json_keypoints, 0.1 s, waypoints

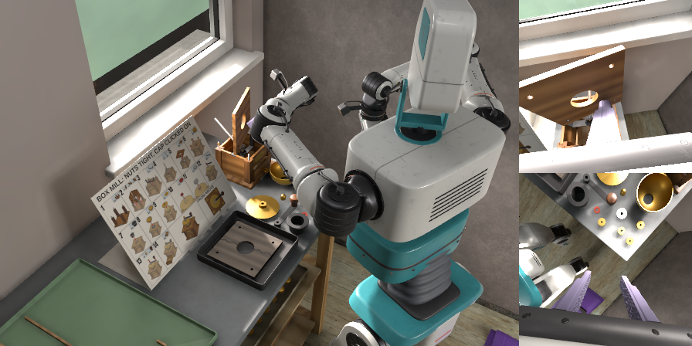R 321 -131 168, 0 0 -100, 82 -58 0, 62. L 683 18 155, 64 28 -72, 39 -92 -1, 0. Base. Camera -544 858 1215, 62 -44 -65, -58 -82 0
{"right": {"points": [320.9, -131.0, 287.5, 287.6, -107.3, 167.6, 354.2, -154.2, 167.5]}, "left": {"points": [607.2, -15.2, 241.5, 687.3, 9.1, 155.0, 679.5, 27.5, 155.3]}, "base": [0.0, 0.0, 0.000]}

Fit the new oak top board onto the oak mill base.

{"right": {"points": [320.1, -131.2, 287.7, 287.0, -107.5, 167.6, 353.8, -154.3, 167.7]}, "left": {"points": [602.8, -16.2, 247.4, 682.0, 7.3, 159.8, 674.0, 26.0, 160.0]}}
